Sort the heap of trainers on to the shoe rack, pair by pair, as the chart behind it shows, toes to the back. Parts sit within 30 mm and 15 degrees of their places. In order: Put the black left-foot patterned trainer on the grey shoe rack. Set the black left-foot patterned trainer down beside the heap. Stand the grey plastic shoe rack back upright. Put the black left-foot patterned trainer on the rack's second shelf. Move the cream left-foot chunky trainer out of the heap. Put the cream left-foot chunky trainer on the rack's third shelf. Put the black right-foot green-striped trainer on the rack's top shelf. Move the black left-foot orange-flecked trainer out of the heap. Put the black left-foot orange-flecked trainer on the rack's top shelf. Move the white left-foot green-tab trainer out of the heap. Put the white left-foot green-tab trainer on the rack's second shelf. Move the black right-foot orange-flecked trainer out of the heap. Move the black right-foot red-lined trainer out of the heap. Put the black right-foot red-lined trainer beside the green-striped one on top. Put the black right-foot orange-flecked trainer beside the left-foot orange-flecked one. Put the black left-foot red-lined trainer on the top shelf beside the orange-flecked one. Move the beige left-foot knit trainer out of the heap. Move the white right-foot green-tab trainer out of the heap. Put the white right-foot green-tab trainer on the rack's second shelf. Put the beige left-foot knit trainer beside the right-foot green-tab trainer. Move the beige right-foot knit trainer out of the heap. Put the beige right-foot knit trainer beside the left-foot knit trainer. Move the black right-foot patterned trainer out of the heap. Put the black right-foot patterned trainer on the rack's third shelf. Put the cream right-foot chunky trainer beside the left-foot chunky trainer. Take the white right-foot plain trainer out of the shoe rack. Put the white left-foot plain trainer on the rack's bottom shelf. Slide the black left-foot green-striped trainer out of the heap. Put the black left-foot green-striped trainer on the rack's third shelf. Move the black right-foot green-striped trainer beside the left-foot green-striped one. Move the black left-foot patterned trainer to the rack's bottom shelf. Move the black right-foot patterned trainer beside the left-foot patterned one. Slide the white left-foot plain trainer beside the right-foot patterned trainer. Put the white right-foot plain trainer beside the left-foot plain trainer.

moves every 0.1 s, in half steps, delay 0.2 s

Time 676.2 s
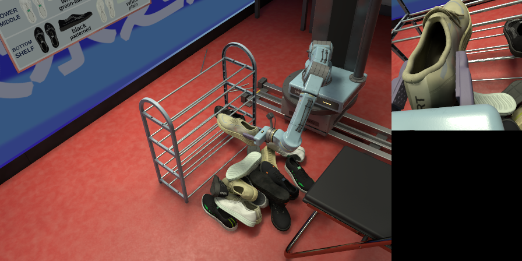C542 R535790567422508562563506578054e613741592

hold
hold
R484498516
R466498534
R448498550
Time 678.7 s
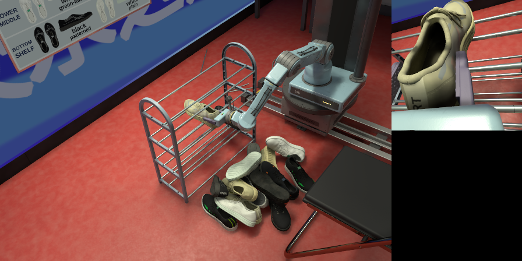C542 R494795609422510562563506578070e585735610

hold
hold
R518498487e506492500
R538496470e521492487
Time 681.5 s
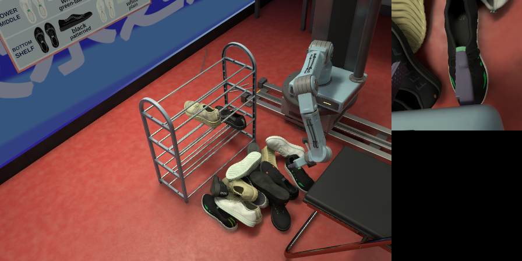C542 R606868574474582551591503542070e603757592

R527520493494504494500
hold
hold
hold
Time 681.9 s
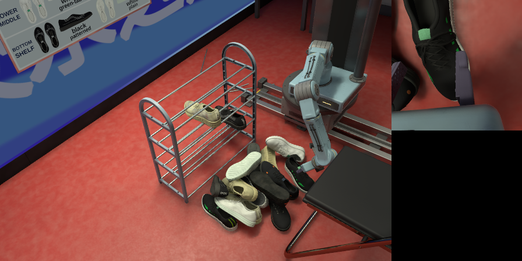C542 R615874572481587546592500538070e605764591

R494518508
R490538516
R489548520
R490544521
R490538521
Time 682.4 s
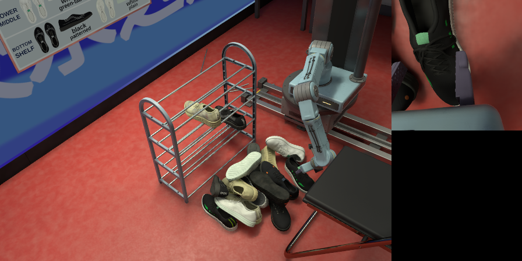C542 R614880574481587546592500538070e604769591

R492532517
R494528514
R494526514500500500495
R492518509
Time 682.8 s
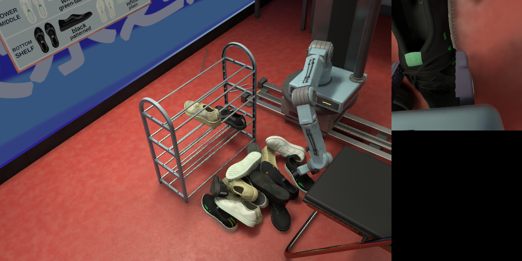C542 R612887578481587546592500538070e603774592

R490508501501500499481
R493502499
R493502499
R493502499500500500490
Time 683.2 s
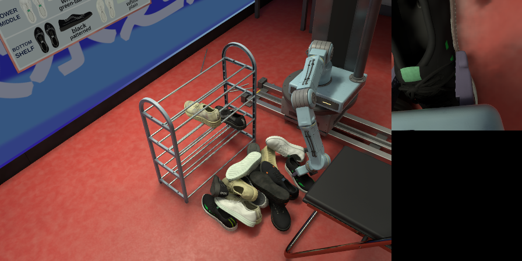C542 R611890579481587546592500538064e603775592

R497502500500500500490
R500494494500502500490
R506480483500502500490e501490499
R511464469500500500490e504478499
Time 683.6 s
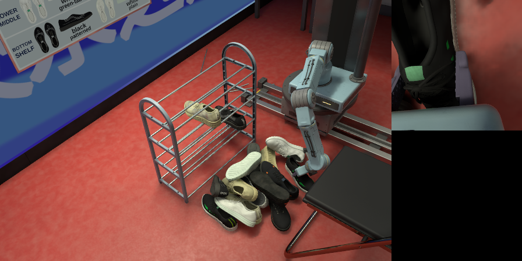C542 R610890579481587546592500539059e602775592

R514452460
R517452460
R515458465
R511470475
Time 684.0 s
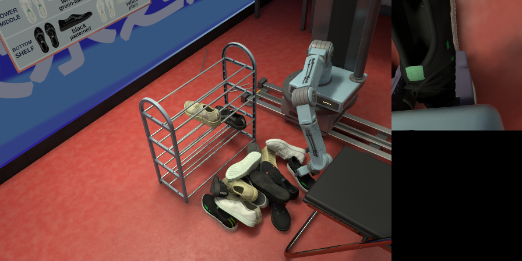C542 R613882572481587546592499538058e604770591

R506486489
hold
hold
hold
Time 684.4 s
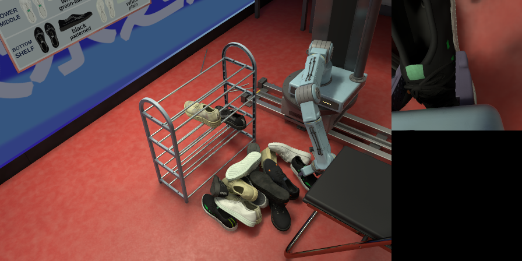C542 R614877568481586547592500538058e606768590

hold
hold
R500474506500506503500
R499444513500512506500
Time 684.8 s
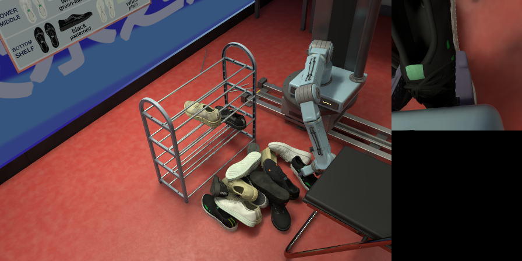C542 R614877568481587547592500538058e606768590

R492410520500524508500
R485392530501532510500e466406528
R477380534500540511500
R475380537501544513500
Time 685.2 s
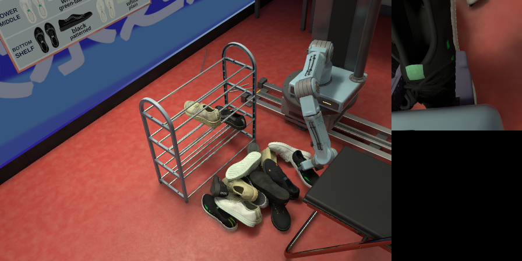C542 R613863571484586549597504526058e602752594

R469376537503548511500
R466380537503548511500
R459380538503552511500e468408567
R459384538503552511500e469414571
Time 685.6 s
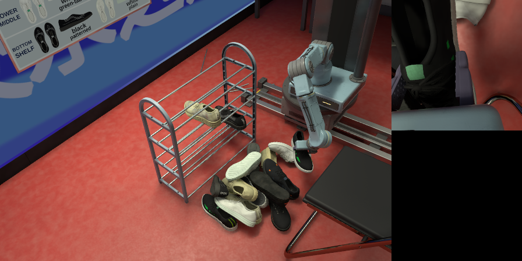C542 R607838579493585553599512493058e595730605

R453386538501554510500
R453386538501554510500
R448390538501556507500
R445390538501558507500
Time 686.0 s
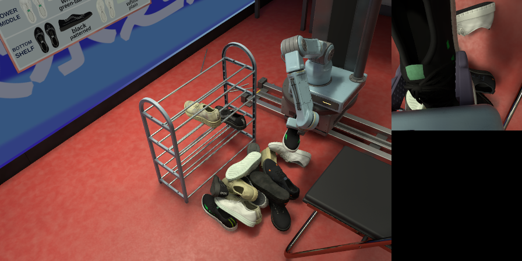C542 R600816587506584554590519460058e591716617

R441392540499558507500
R441396540497558506500e497442582
R435400540499558504500e497452579
R432402540497558503500
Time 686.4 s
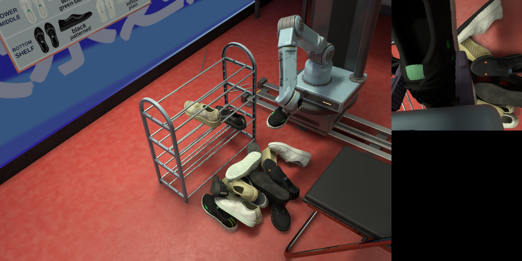C542 R588792595523585547564523427058e590700634

R429404540496558501500
R427406540494558500500
R424412543494558500500
R421416545492558500500
